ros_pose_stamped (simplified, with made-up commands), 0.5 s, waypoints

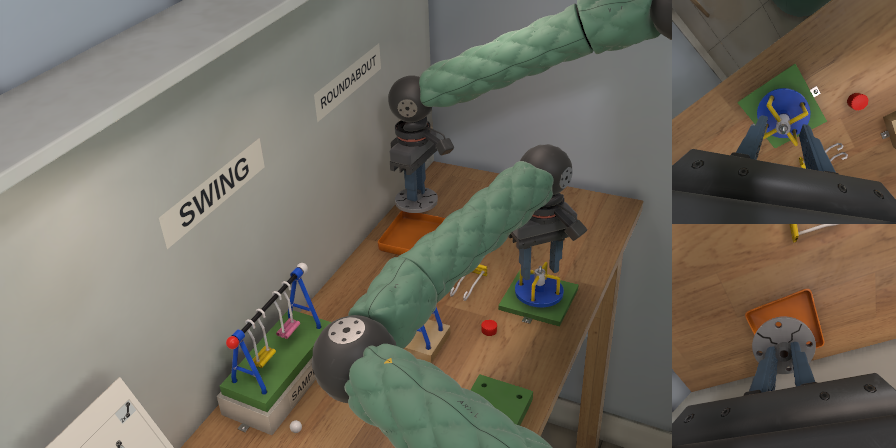R 846 -478 119, 0 0 -100, -1 100 0, 20. L 544 -409 75, 0 0 -100, 65 76 0, 46. Base. Camera 115 689 980, 52 -64 -56, -81 -58 -10
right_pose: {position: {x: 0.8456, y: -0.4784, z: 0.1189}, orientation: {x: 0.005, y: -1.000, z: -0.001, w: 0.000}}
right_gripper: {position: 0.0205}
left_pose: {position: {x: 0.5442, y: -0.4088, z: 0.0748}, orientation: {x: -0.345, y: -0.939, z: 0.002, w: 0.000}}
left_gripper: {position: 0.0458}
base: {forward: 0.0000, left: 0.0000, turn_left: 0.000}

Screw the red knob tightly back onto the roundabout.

right_pose: {position: {x: 0.8454, y: -0.4785, z: 0.1191}, orientation: {x: 0.005, y: -1.000, z: -0.001, w: 0.000}}
right_gripper: {position: 0.0126}
left_pose: {position: {x: 0.5574, y: -0.3700, z: 0.1157}, orientation: {x: -0.174, y: -0.985, z: 0.002, w: 0.000}}
base: {forward: 0.0001, left: 0.0000, turn_left: 0.000}
